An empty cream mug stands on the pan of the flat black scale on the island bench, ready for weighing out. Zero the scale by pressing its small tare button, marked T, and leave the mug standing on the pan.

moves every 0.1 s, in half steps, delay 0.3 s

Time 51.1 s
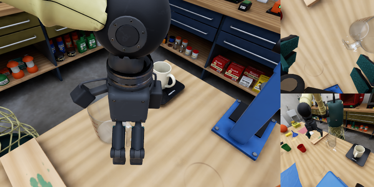C546 R499577296500600500500500600112e384484301

hold
Re499502482
Re499504454
Re498506436
Re498510432
Re498514432
R499498502e501518433
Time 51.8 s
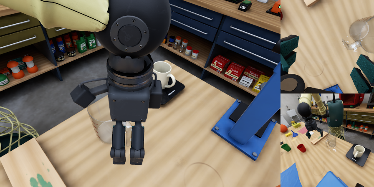C546 R499577296500600499500501600112e384484297

Re501520433
Re503524434
Re506528436
Re506532438
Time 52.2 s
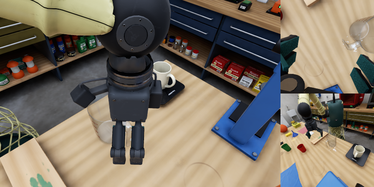C546 R499577296500600499500501600112e384487282

Re507534439
Re510536441
Re510540443
Re511542445
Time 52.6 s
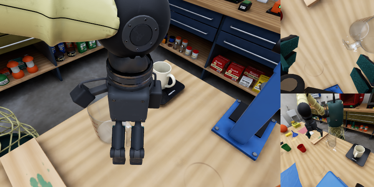C546 R499577296500600499500501600112e385493268

Re514544448
R500500508500500500460e512536463
R500500529499504496460e508514493
R500498556498506494460e506492521
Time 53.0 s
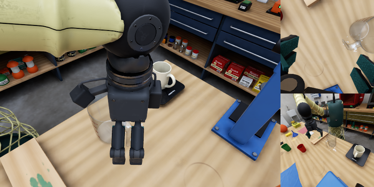C546 R499577296500600499500501600112e387501255

R501498579497508490460e507480538
R503500593499512488460
R502504599499512488460
R502504604499512488460e509474566
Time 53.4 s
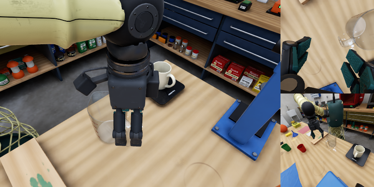C546 R499577304504600498503501600065e389505253

R501504608498514486474e508476569
R503504608498514486500e508476575
R502508606498512486500e509476579
R500512606498512486500e508480583
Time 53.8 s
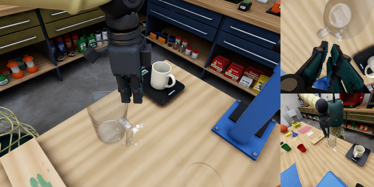C546 R500578324511599496512502599010e391499266

R500514604498514486500e507482588
R500516604498514486500e506486592
R500520604498512486500e506490596
R501524602498512486500e506496598
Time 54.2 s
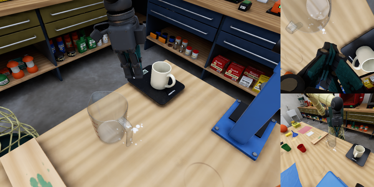C546 R500580350522597492523503597000e393494284

R503528601498512486500e505500601
R502538598498512486500e506506605
R503548593498512486500e506514605
R504556584497512488500e510522597
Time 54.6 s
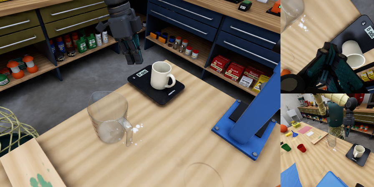C546 R500585373531594487534502594000e394492306

R505562567
R508564548501502498500
R508562527501500498500
R506552513
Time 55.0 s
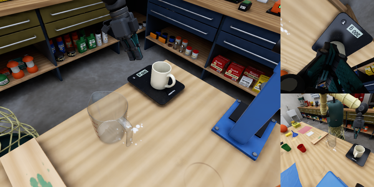C546 R501596393537591482542501591000e396495329

R504538505
R504524499e510512499
hold
R500502500
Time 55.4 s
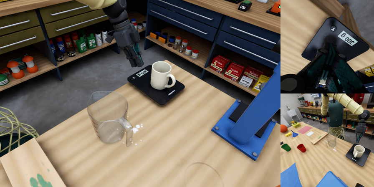C546 R503608399538591482542500591000e400501338

hold
hold
R500520500
R499538502
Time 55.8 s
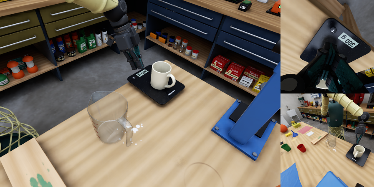C546 R503611399539591482542500591000e401503338

R499548504
R501544502
R500534500e511516503
R498524501
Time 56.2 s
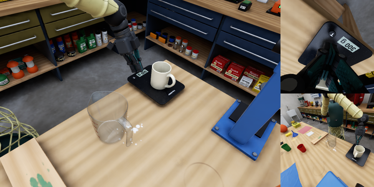C546 R503617399538591482542500591000e402504340

R500518500
R500512500
R500508500
R500510500
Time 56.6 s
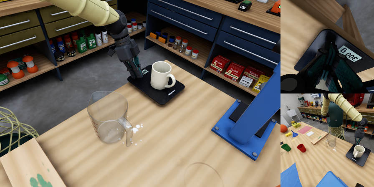C546 R503624399538591482542500591000e405508342

hold
hold
R498494501
R498476501
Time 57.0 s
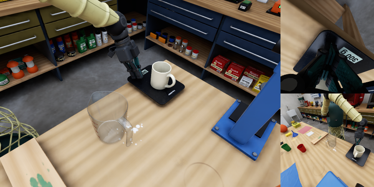C546 R503625399539590482542500591000e405509342

R495452504
R492432509e483474486
R487422512e479470485
R484418517500500500540e474468491
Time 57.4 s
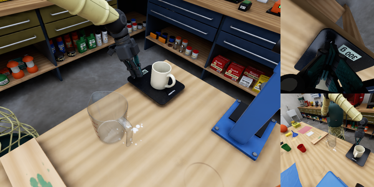C546 R503621399539591482542500591000e404507342

R478418523500500500540
R474422526501500502540
R473432527501500502540
R476442524500500500540e478480502
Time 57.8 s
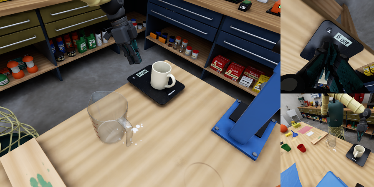C546 R500604402539590482542500591012e399501339

R479454521500500500540
R486470515500500500533
R492484509
hold
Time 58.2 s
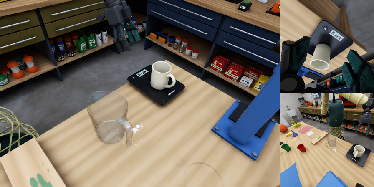C546 R494590408539591483542500591090e392494339

hold
hold
hold
hold
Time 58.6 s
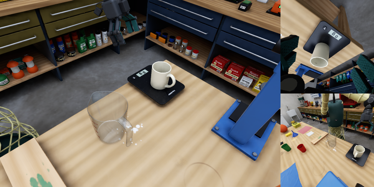C546 R492587410539591483542500591112e390493340

hold
hold
hold
hold
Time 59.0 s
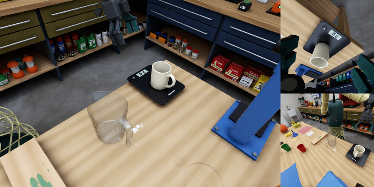C546 R493587410539591483542500591112e390493340

hold
hold
hold
hold
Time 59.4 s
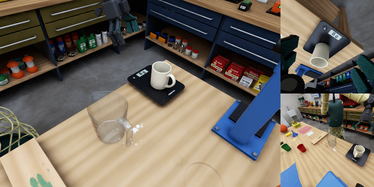C546 R493587410539591483542500591112e390493340

done
